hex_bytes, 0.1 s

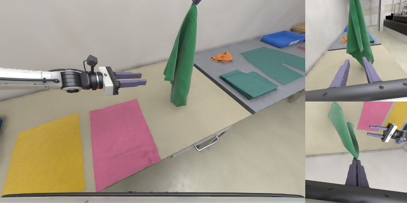R 138 58 473, -56 77 31, -80 -40 -45, 1. L -53 323 404, 84 31 44, 46 0 -89, 42. Base. Head 0 50. Camera 1367, 0 77 64, 100 0 0

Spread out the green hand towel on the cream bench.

800800800800800800FFF800800800800800800ABE800800800800800
